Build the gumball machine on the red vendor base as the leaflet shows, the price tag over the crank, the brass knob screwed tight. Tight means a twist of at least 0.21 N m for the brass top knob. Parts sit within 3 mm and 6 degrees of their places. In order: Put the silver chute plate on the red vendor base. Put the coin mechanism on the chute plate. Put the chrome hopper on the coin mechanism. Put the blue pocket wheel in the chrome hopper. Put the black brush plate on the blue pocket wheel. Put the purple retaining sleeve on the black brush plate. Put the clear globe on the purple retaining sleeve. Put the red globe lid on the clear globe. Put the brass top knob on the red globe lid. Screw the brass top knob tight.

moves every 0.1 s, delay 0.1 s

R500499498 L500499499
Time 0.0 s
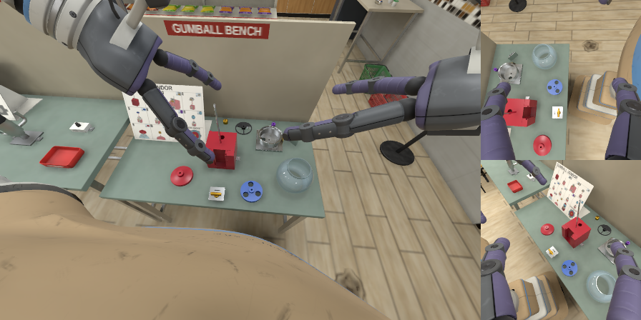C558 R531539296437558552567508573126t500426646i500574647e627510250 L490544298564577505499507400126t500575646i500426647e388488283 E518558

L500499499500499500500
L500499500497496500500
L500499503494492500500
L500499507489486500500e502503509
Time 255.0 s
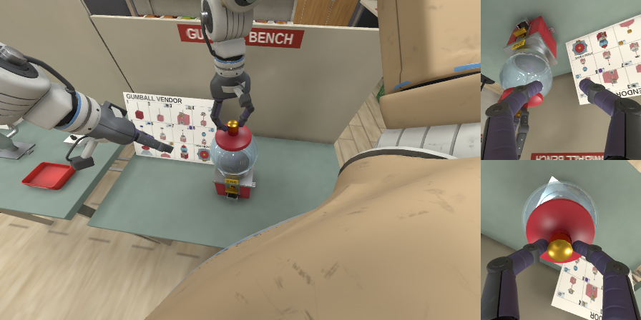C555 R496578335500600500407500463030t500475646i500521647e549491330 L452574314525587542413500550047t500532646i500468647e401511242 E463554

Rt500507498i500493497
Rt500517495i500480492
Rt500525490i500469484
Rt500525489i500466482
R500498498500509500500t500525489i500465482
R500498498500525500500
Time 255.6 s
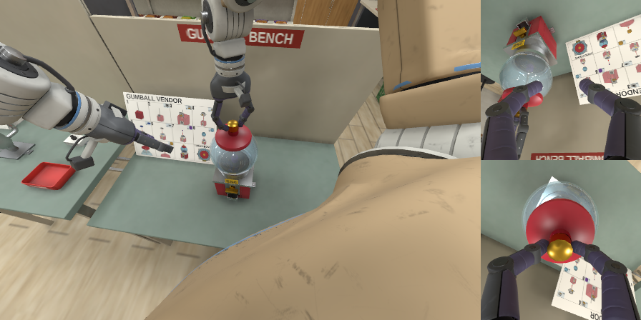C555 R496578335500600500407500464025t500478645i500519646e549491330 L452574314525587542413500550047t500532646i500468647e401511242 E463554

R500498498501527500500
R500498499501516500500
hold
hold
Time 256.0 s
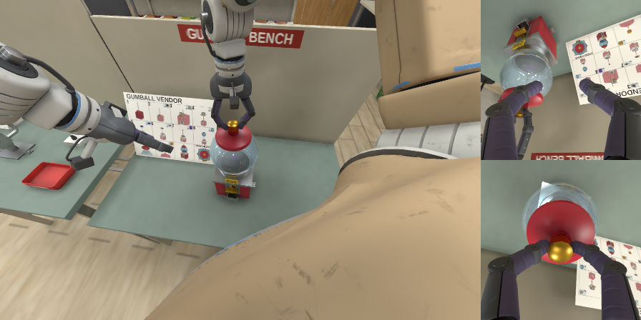C555 R496578335500600500400500492024t500479645i500519646e549492332 L452574314525587542413500550047t500532646i500468647e401511242 E463554

R500498501500500500500
hold
hold
R500498500501517500500e497499499
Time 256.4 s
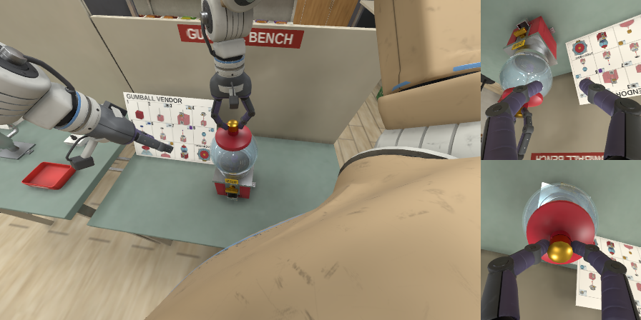C555 R496578335500600500400500492024t500479645i500519646e549492332 L452574315525587542413500550047t500532646i500468647e401511242 E463554

R500498500501531500500
R500498501501523500500
hold
hold
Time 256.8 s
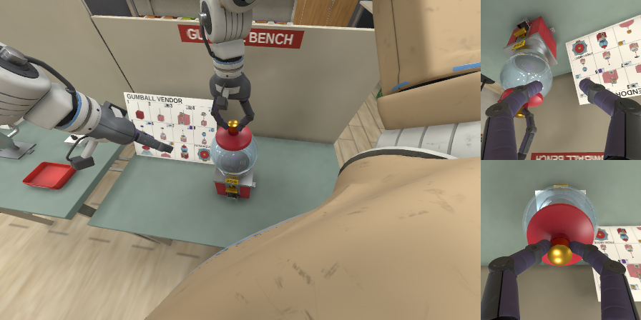C555 R496578335500600500402500520021t500480645i500517646e549492332 L452574315525587543413500550047t500532646i500468647e402511243 E463554

hold
R502498504501518500500
R502498504501532500500
R503498505501524500500
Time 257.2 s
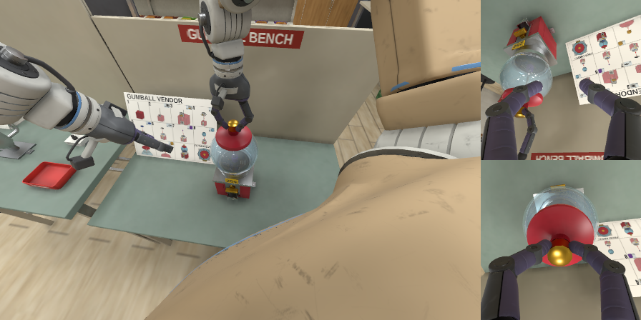C555 R496578334500600500407501536019t500481645i500517646e549493333 L452574315525587543413501550047t500532646i500468647e402511243 E463554

hold
R506498507501503500500
hold
R506498507501504500500
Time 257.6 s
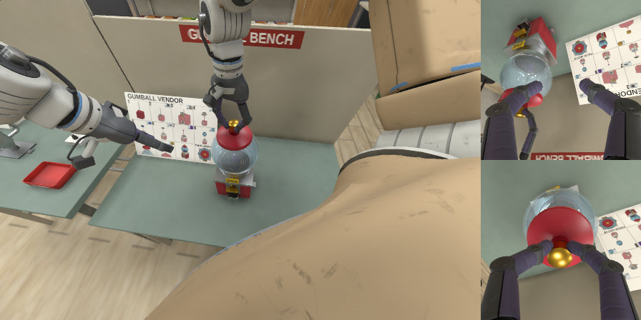C555 R496578334500600499413500549016t500482644i500515645e549494334 L452574315525587543413501550047t500532646i500468647e402511243 E463554

R506498507501518500500
R506498507501530500500e500500500
R507498507501524499500
hold
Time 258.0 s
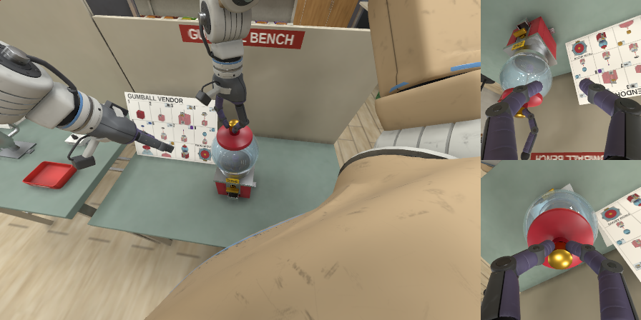C555 R495578334499600499428500569012t500485644i500513645e550494334 L453574315525587543413501550047t500532646i500468647e403511243 E463554

R510498507502504499500t500520491i500470482
hold
hold
Rt500514494i500477488
